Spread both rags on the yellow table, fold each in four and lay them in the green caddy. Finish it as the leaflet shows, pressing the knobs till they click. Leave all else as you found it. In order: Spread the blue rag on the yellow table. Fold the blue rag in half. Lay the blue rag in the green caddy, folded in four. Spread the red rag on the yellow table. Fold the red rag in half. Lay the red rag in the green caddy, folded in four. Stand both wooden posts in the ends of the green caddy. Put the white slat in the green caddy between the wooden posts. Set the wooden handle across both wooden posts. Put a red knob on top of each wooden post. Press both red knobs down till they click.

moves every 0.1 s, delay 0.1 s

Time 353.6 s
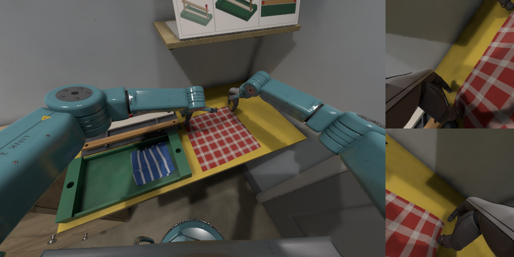C552 R551615379501600500485500599026t515519624i515575625m507544571e595562294 L490615354484599494528499404028t515482624i515424625m506456571e441549301 E498552

hold
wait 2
R500500501 L500500501
R499500502 L499500503
R499500503 L499500503
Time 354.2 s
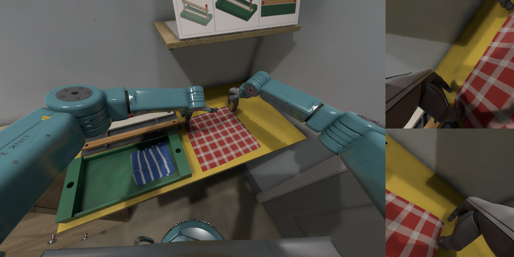C552 R551615379501600500485500599028t515517625i515576625m507544574e595562294 L490615354484599494528499404027t515482624i515424625m506457574e441550301 E498552

R499500503 L499500503
R499499503 L499500503
R499500504 L499500503
R499500504 L498500503
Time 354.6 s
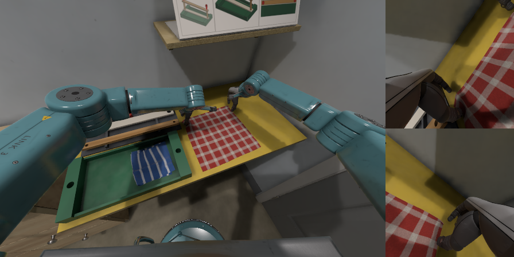C552 R550615380501600500485500599028t515517625i515576625m507544574e593562295 L489615356484599494528499404027t515482624i515424625m506457574e441550301 E498552

R498498504 L498498504
R498487503 L499487504
R500476500 L500476500
R505474488500498500500 L504474488501499498500
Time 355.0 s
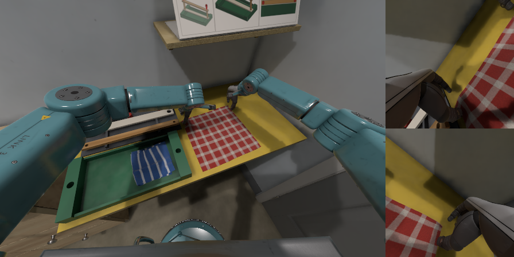C552 R549613382501600500485500599028t515517625i515576625m507544574e592561296 L489613357484598494528499404027t515482624i515424625m506457574e441549301 E498552

R510479474500495501500 L509479475501499496500
R515488462500492501500e539494477 L513487464502500495500
R517495456500491500500e541494472 L514494457503500494500
R516499453499491500500 L514498455502499493500
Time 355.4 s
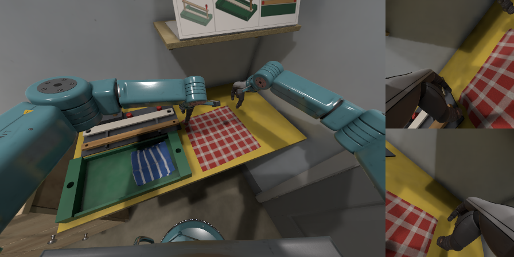C552 R553604372500600501479499598028t515517625i515576625m507544574e603558290 L492604348489599496528500404027t515482624i515424625m506457574e436545301 E498552

R515500455499491501500 L514499458502499493500e496504499
R512499466499493501500 L511499468501499495500e500502500
R509500477499495500500 L507499478500499497500
R504501490 L504500490
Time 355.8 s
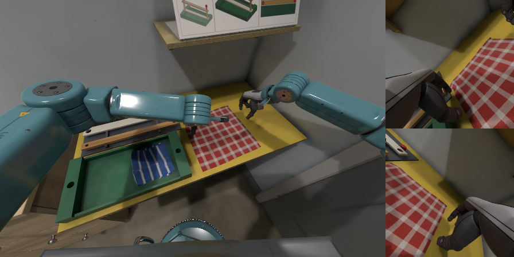C552 R559603355500600501467499595028t515517625i515576625m507544574e617556278 L498603332498600500529501404027t515482624i515424625m506457574e434547301 E498552

R501500497 L502500497500500499500
hold
hold
R496504501500499500500 L500504500500498500500
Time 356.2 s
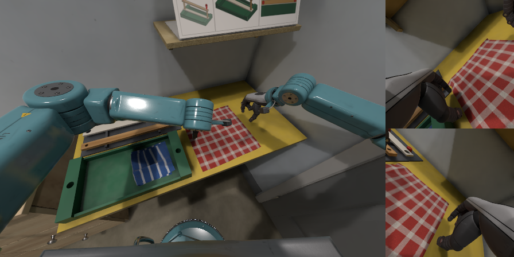C552 R561603352500600500465500594028t515517625i515576625m507544574e619556276 L499603329500600500530500405027t515482624i515424625m506457574e434547301 E498552

R492509501500498500500 L500509499500496500500
R489516500500497500500 L501516499500494500500
R489522500500497500500 L501521499500494500500
R492523501 L501522499500496500500
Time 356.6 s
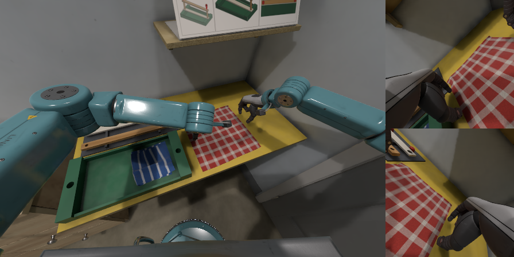C552 R558607352500600500463500593028t515517625i515576625m507544574e618558277 L499607328500600500535500406027t515482624i515424625m506457574e436550301 E498552

R497520501 L500520500500498500500
R499514500 L500514500500499500500
R500509500 L500509499
L500504500
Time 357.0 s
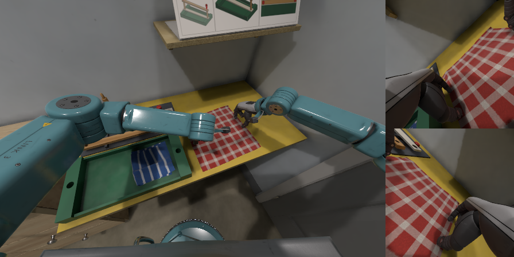C552 R556615352500600500462500592028t515517625i515576625m507544574e616561277 L500615328500600500539500408027t515482624i515424625m506457574e437555300 E498552

Rt500501500
hold
Ri500501500
Rt500504500i500497500 Lt500498500i500503500
Rt500506500i500495500 Lt500495500i500505500
hold
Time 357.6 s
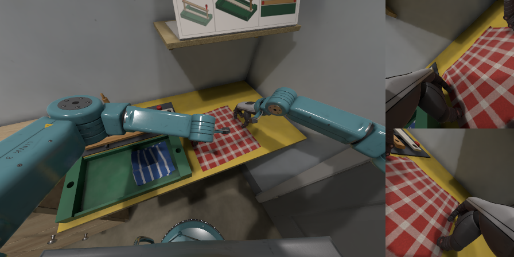C552 R556615352500600500462500592028t515517625i515575625m507544574e616561278 L500615328500600500539500408027t515482624i515424625m506457574e437555300 E498552

Ri500495500 Li500505500
Rt500505500i500495500 Lt500496500i500505500
Rt500505500i500495500 Li500505500
Rt500506500i500495500 Lt500496500i500505500
